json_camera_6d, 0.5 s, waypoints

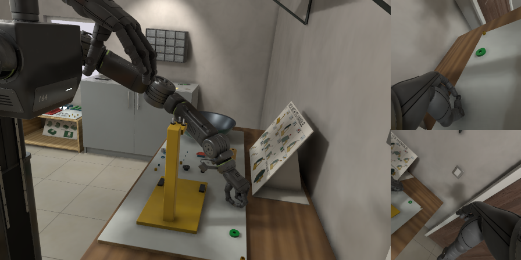R -116 -87 441, -8 94 33, 99 13 -11, 81, tips 13 -10 103, 18 89 104, 3 90 105, -11 90 102, -24 88 86. L 128 242 924, -4 95 30, -78 -22 58, 1, tips 14 -29 90, 16 -48 91, 5 -36 55, -8 -33 50, -18 -33 45. Base. Camera 538, 8 -94 -33
{"right": {"position": [-0.116, -0.087, 0.441], "rotation": [0.150, -0.318, 0.936, 0.985, 0.127, -0.115], "gripper": 0.081, "thumb": [0.013, -0.010, 0.103], "index": [0.018, 0.089, 0.104], "middle": [0.003, 0.090, 0.105], "ring": [-0.011, 0.090, 0.102], "little": [-0.024, 0.088, 0.086]}, "left": {"position": [0.128, 0.242, 0.924], "rotation": [-0.622, 0.214, -0.753, -0.782, -0.219, 0.583], "gripper": 0.001, "thumb": [0.014, -0.029, 0.090], "index": [0.016, -0.048, 0.091], "middle": [0.005, -0.036, 0.055], "ring": [-0.008, -0.033, 0.050], "little": [-0.018, -0.033, 0.045]}, "base": [0.000, 0.000, 0.000]}

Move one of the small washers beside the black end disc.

{"right": {"position": [-0.117, -0.087, 0.442], "rotation": [0.150, -0.317, 0.937, 0.985, 0.126, -0.115], "gripper": 0.081, "thumb": [0.013, -0.010, 0.103], "index": [0.018, 0.089, 0.104], "middle": [0.003, 0.090, 0.105], "ring": [-0.011, 0.090, 0.102], "little": [-0.024, 0.088, 0.086]}, "left": {"position": [0.092, 0.158, 0.975], "rotation": [-0.622, 0.213, -0.754, -0.782, -0.219, 0.583], "gripper": 0.000, "thumb": [0.015, -0.033, 0.088], "index": [0.016, -0.045, 0.089], "middle": [0.005, -0.037, 0.054], "ring": [-0.008, -0.034, 0.049], "little": [-0.018, -0.034, 0.044]}, "base": [0.000, 0.000, 0.000]}
